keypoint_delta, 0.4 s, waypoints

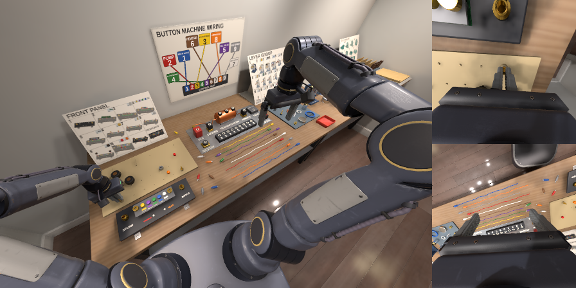R 222 349 423, 0 100 0, -95 0 -31, 110. L -447 664 245, 1 100 0, -85 0 -53, 6. Base. Camera 704, 0 75 66, 100 0 0

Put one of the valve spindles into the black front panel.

R500500500 L504455494505500503496500497 B500500500
